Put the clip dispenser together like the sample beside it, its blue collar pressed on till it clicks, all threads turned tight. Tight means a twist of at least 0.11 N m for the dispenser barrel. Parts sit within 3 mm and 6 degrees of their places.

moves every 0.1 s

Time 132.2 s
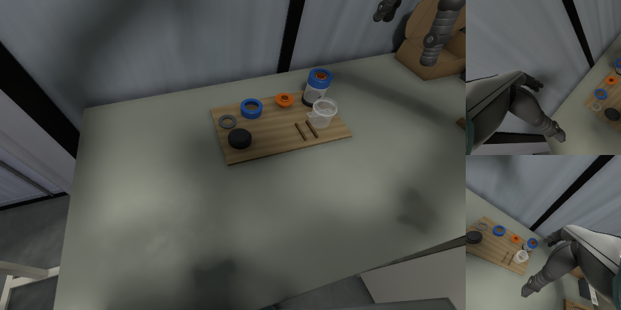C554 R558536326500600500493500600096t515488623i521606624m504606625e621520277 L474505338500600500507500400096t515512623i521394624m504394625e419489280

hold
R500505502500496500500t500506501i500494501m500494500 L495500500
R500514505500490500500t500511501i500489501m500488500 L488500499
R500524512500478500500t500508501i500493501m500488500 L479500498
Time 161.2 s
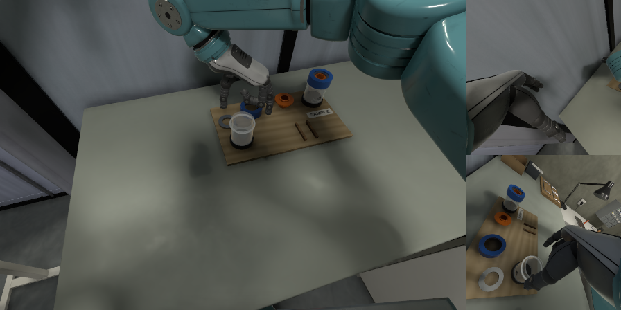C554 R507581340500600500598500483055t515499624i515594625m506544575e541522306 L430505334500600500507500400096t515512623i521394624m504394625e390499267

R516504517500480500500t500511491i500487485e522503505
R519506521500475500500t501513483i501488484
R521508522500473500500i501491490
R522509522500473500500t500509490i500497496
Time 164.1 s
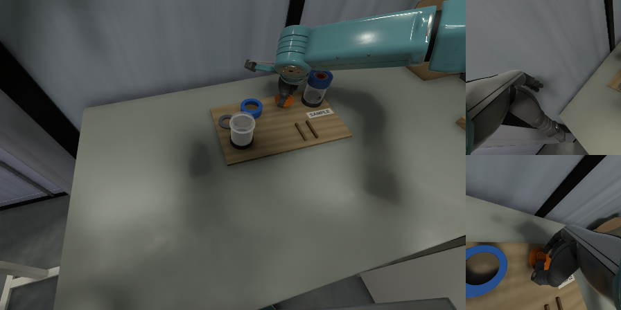C554 R536603370500600500545500589012t517527607i518564608m506544574e580529307 L430505334500600500507500400096t515512623i521394624m504394625e390499267

Rt500501499i500498498
Rt501503498i501497497m500500497
R500499500
R499492500t500504498i501495498m500500497
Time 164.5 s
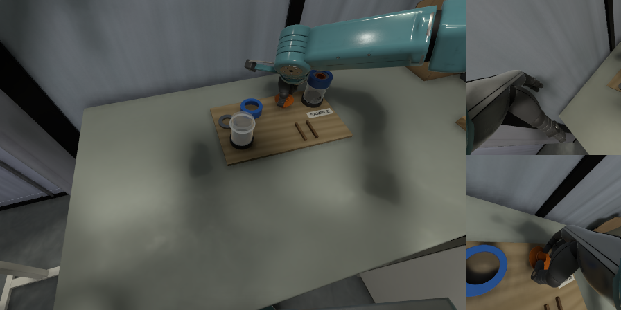C554 R536603370500600500545501589011t518528606i518564608m506544571e580529307 L430505334500600500507500400096t515512623i521394624m504394625e390499267

R498485498i501494498m500500497e499488499
R491478491t499504498i501493498m500500497
R482474481t500505498i501492497m500500497
R475472474
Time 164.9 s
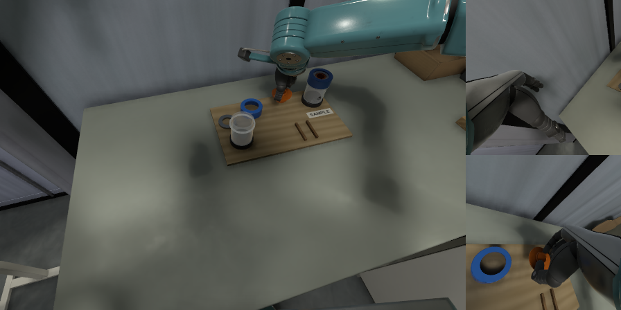C554 R531594365500600500545500589011t518528607i518564608m507544568e580524306 L430505334500600500507500400096t515512623i521394624m504394625e390499267

R472472469m500500497
R469473467
R468476466e482481499
R467479465m500501498
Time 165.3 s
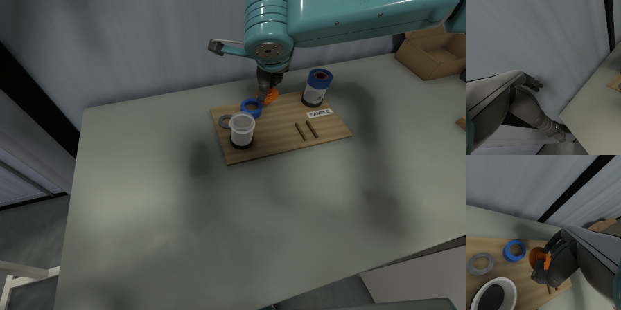C554 R518583351500600500545500589011t518528607i518564608m507544565e575516305 L430505334500600500507500400096t515512623i521394624m504394625e390499267

R467482465
R470491468
R475499473
R484507482
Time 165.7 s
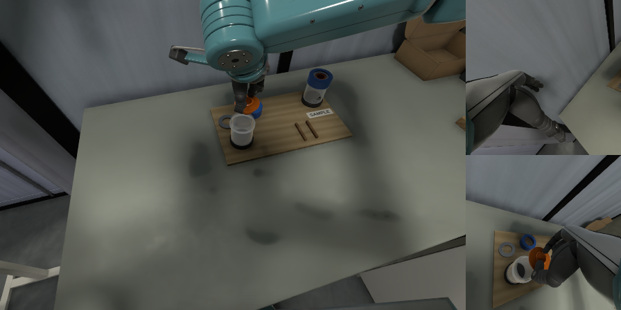C554 R508580340500600500545500589012t518528607i518564608m507545564e566513306 L430505335500600500507500400096t515512623i521394624m504394625e390499267

R492511491
R497508497
R499503500
hold
hold
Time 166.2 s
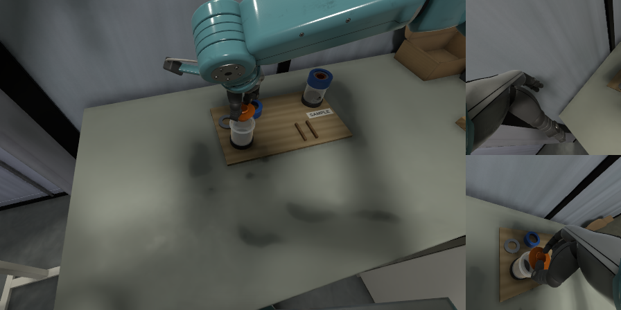C554 R505583337500600500545500589012t518528607i518564608m507545564e564514306 L430505335500600500507500400096t515512623i521394624m504394625e390499267

R501505500
R500509500
R500511500
R500510500e497503501
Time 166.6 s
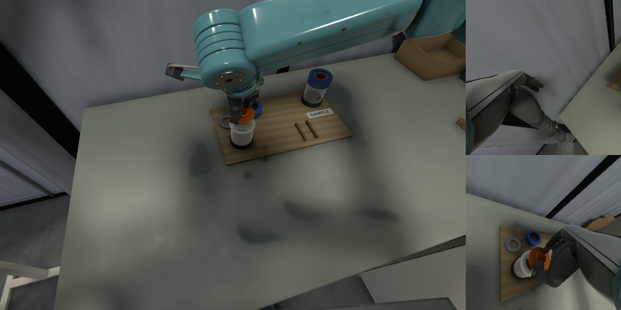C554 R505585337500600500545500589012t518528607i518564608m507545564e564516307 L430505335500600500507500400096t515512623i521394624m504394625e390499267

R500509500e497500500
R500507500e497503501
R500505500e499503501
R500505500
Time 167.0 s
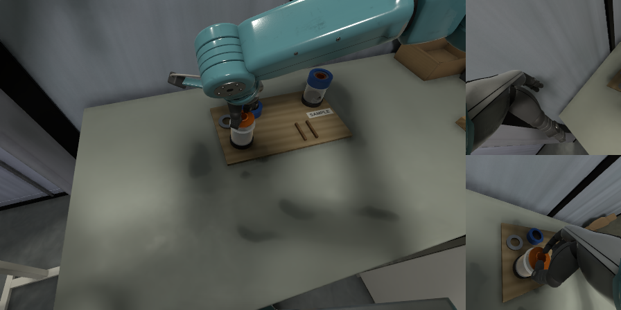C554 R506589337500600500546500589012t518528607i518564608m507545564e563517307 L430505334500600500507500400096t515512623i521394624m504394625e390499267

hold
hold
Rt499505497m500500499
hold
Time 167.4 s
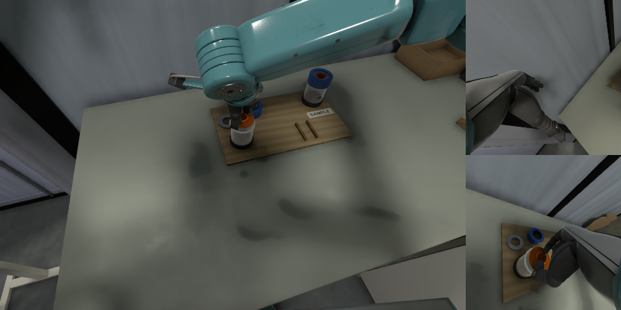C554 R506589337500600500545500589012t518528607i518564608m507545564e563517307 L430505334500600500507500400096t515512623i521394624m504394625e390499267

Rt499504498i501494498
Rt500501499i500498499
R500499500t500499500i500501500m500500501
Rt500498500
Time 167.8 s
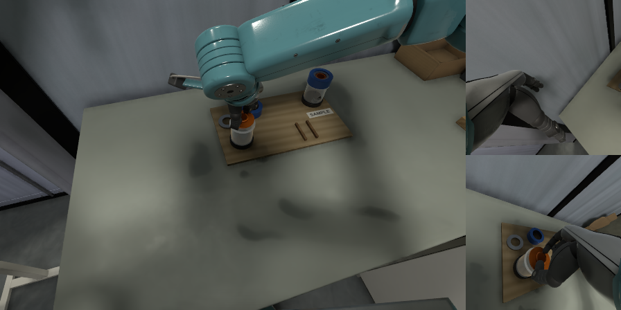C554 R505589337500600500545500589012t518528607i517564608m507545563e563517307 L430505334500600500507500400096t515512623i521394624m504394625e390499267

Rt500497500i500502500
R500499500t499495500i499506500m500499503
R500498500t499490501i499511499m500500506
R499492502t497487506i498515504m500499507
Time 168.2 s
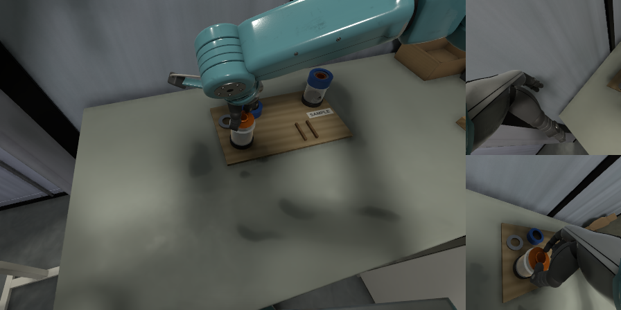C554 R505588337500600500545500589021t517522607i517570608m507544567e563517307 L430505334500600500507500400096t515512623i521394624m504394625e390499267

R497485506500498500500t498486511i499513509m500500506
R489484518500494500500t498492508m500500505
R482490530500490500500i500505505
R480508534500489500500t500499501
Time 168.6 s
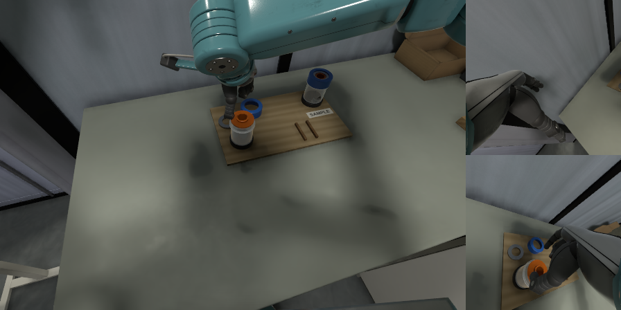C554 R501583344500600499538501592040t515509617i516584617m507544574e561516307 L430505334500600500507500400096t515512623i521394624m504394625e390499267

R483525530501490500500
R489538519501494500500e485523505
R495541509501497500500e490523504
R498534503e493519503
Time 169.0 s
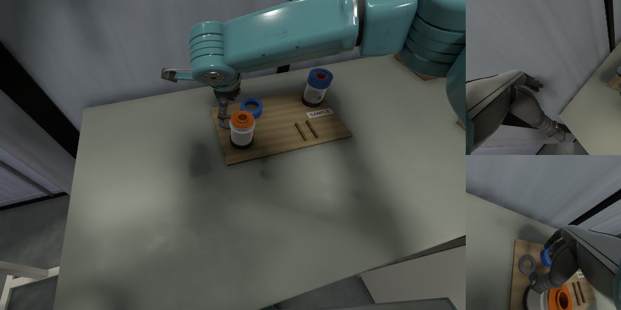C554 R496594353501600499530500595041t515509617i515586618m507544574e555525308 L430505334500600500507500400096t515512623i521394624m504394625e390499267

R499523500e497511501
R500511500e498506501
Re501501500
R500501500
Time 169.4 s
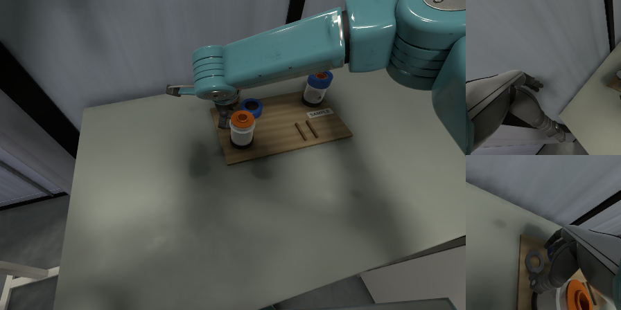C554 R496602353500600500529500596041t515509617i515586618m507544574e555528309 L430505334500600500507500400096t515512623i521394624m504394625e390499267

hold
R500502500t500502496i500497496
R500507500t500505492i500495493
R500513500t500505492i500495492
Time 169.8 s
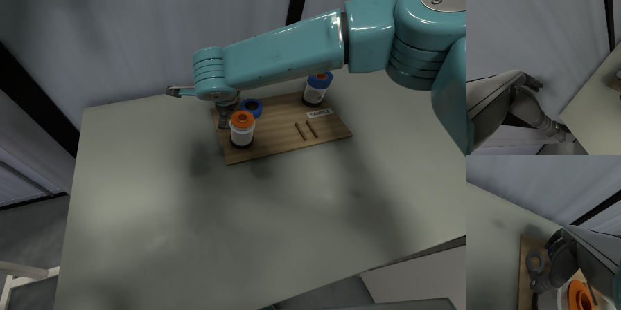C554 R496603353500600500529500596039t515510615i516583616m507544574e554529309 L430505334500600500507500400096t515512623i521394624m504394625e390499267

R500514500t501504493i501496493
R500511500t501504496i501496496
R500507500t501504498i500495499
R500505500t501505499i500495500
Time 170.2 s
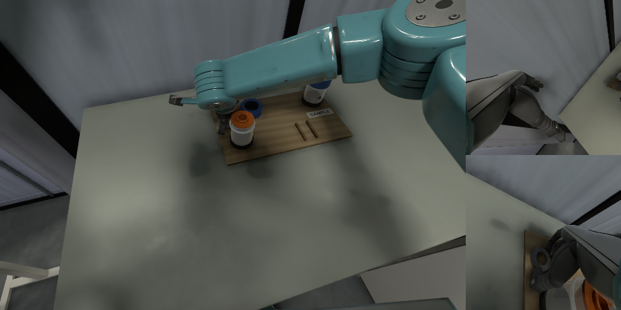C554 R496608353500600500529500596030t516516607i516577607m507544574e554532309 L430505334500600500507500400096t515512623i521394624m504394625e390499267

R500503500t500505499i500495500
R500503500t500501500i500499500
Rt500503499i500497499m500500499
Rt500504499i500496499m500500497
hold
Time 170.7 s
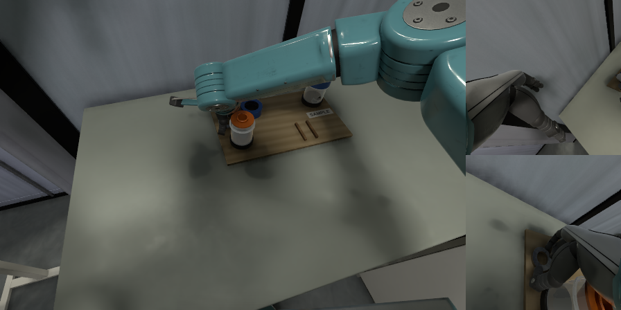C554 R496609353500600501529499596027t516518607i516575607m507544573e553532309 L430505334500600500507500400096t515512623i521394624m504394625e390499268

Rm500500497
Rm500500497
hold
R500501500m500500497
R500498500
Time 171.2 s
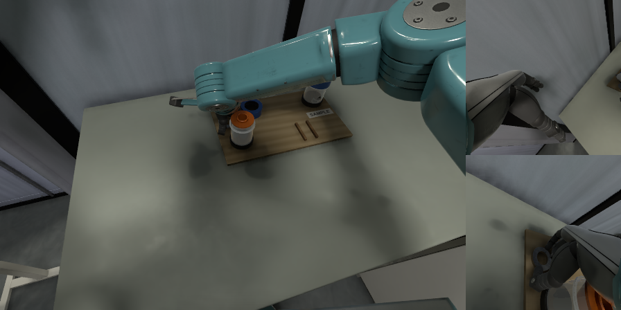C554 R496609353500600500529500596027t516518607i516575607m507544568e553532309 L430505334500600500507500400096t515512623i521394624m504394625e390499267

R500494500m500500497
R500488500
R500480500
R501472500
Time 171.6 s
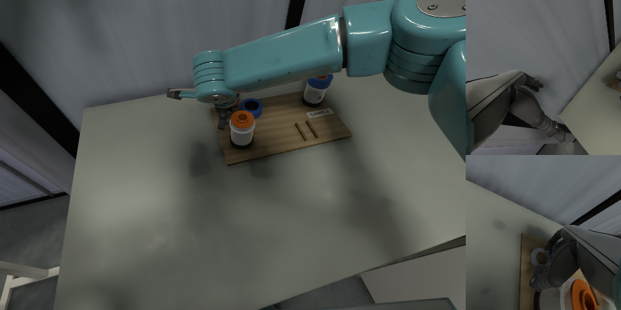C554 R496603353500600500529500596027t516518607i516575608m507544566e554530309 L430505334500600500507500400096t515512623i521394624m504394625e390499267

R501463499e505476497
R502457497e506473496
R507458486e516471494
R515464474e523472493
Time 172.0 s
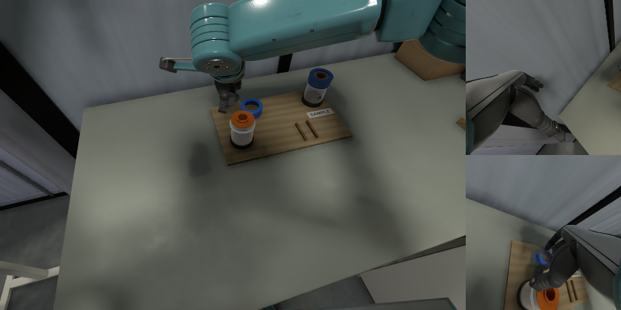C554 R498586349500600501529500596027t516518607i516575608m507544566e559519307 L430505334500600500507500400096t515512623i521394624m504394625e390499267

R519477467
R519491466
R513505476
R507511488
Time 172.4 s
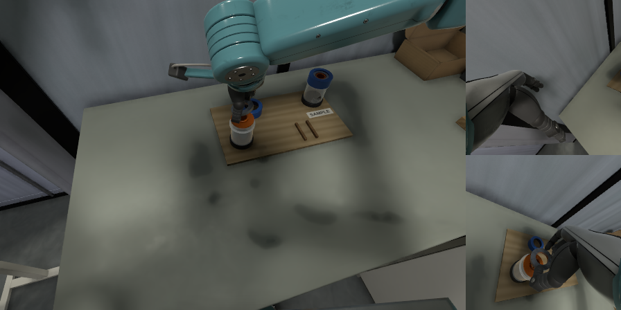C554 R505583338500600501529499596027t516518607i516575608m507544566e567513306 L430505334500600500507500400096t515512623i521394624m504394625e390499267

R503510495
R501504498499500500500
R500501500
hold
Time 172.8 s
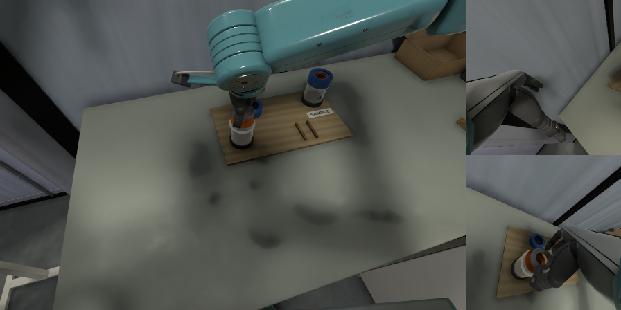C554 R505584337500600500529500596027t516518607i516575608m507544566e568514306 L430505334500600500507500400096t515512623i521394624m504394625e390499267

R500501500
R500504500
R500507500
R500507501
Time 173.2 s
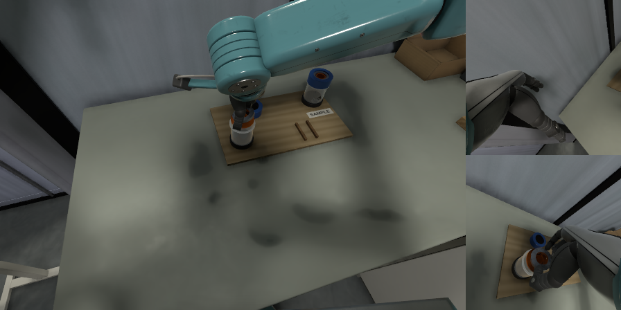C554 R505586337500600500529500596027t516518607i516575608m507544566e568515306 L430505334500600500507500400096t515512623i521394624m504394625e390499267

R500506500
R500506500
R500505500
R500504500
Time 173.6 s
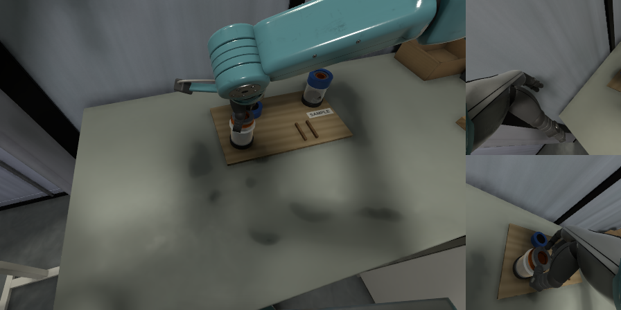C554 R505588337500600500529500596027t516518606i516576608m507544566e567517307 L430505334500600500507500400096t515512623i521394624m504394625e390499267

hold
hold
hold
R500501500
R499500499
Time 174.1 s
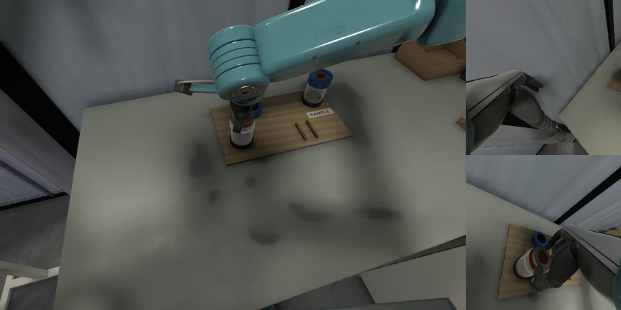C554 R505588337500600500529500596027t516519606i516576608m507544566e567517307 L430505334500600500507500400096t515512623i521394624m504394625e390499267

hold
hold
R500500500
R500501500
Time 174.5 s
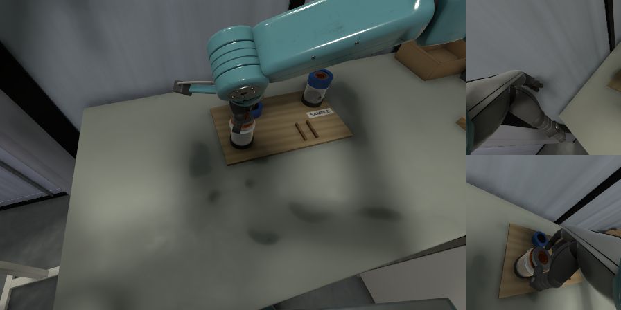C554 R505588337500600500529500596027t516518607i516576608m507544566e567517307 L430505334500600500507500400096t515512623i521394624m504394625e390499267

hold
hold
Rt500501500i500498500
Rt500500499i500500501
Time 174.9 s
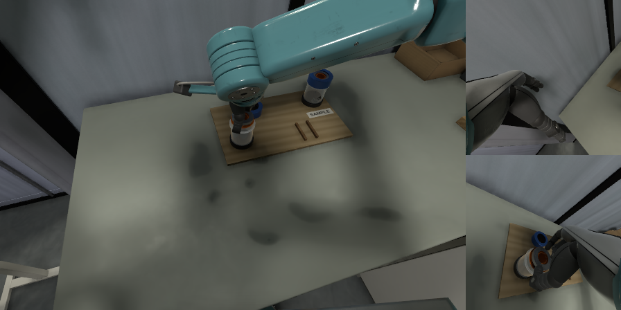C554 R505589337500600500529500596027t516518607i516576608m507544566e567517307 L430505334500600500507500400096t515512623i521394624m504394625e390499267

Rt499499500i500501500
Rt500498501i500502500
Rt500497501i500503500
Rt499496502i499504502
Rt499495505i499505506m500499504
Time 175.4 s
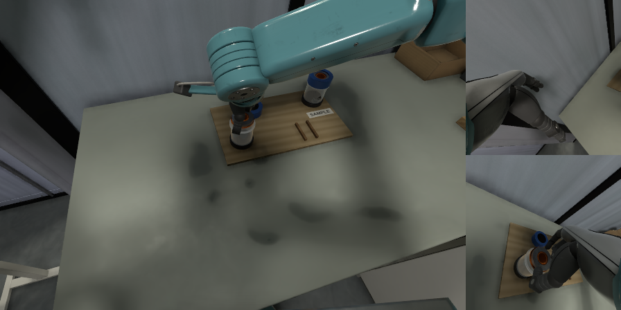C554 R505589337500600500529500596031t516515608i516579609m507544566e567517307 L430505334500600500507500400096t515512623i521394624m504394625e390499267

Ri499504505m500500506
Rm500500506
Rm500500505
R500499500
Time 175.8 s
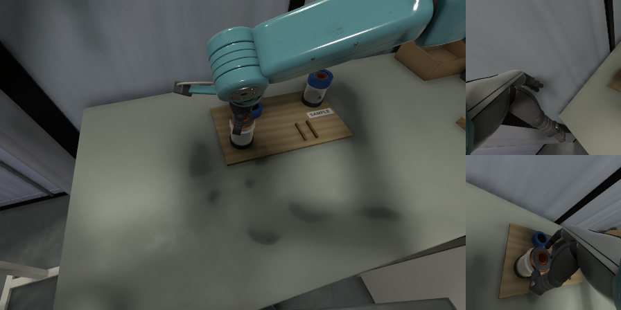C554 R505589337500600500529500596037t515512612i515583614m507544572e567517307 L430505334500600500507500400096t515512623i521394624m504394625e390499267

R500498500
R500496500
R500495500
R500490500
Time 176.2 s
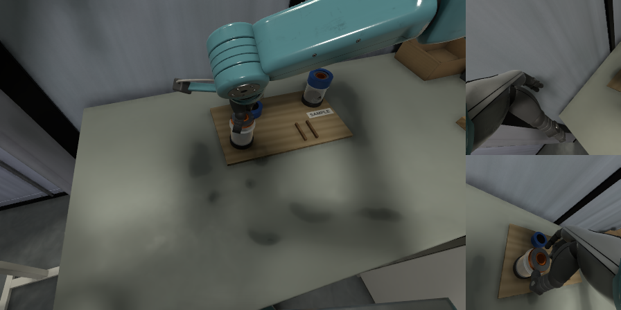C554 R505587337500600500529500596037t515512612i515583614m507543574e567516306 L430505334500600500507500400096t515512623i521394624m504394625e390499267

R500483500e502487496
R500481500
R500483500
R500488500
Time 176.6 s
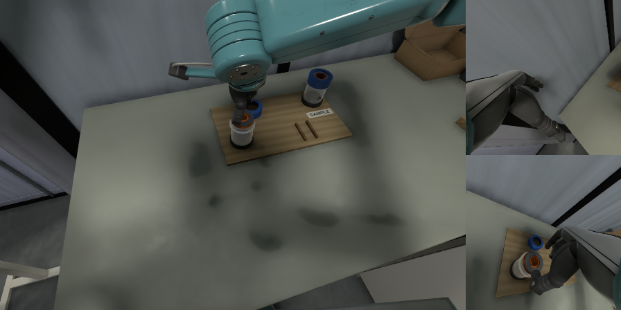C554 R505581337500600500529500596037t515512612i515583614m507543574e568512305 L430505335500600500507500400096t515512623i521394624m504394625e390499268

hold
hold
hold
Rt500499501i500501501m500500501
Rt501495506i501506507m499501512
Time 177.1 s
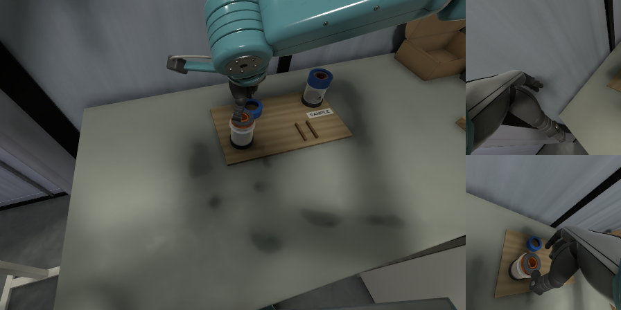C554 R505579337500600500529500596037t515512612i515583614m507543574e568511305 L430505334500600500507500400096t515512623i521394624m504394625e390499267

Rt502487510i503515511m498515535
Rt499481510i504519509m498537547
Rt499483505i506515503m499557537
Rt500490501i504507500m500543517
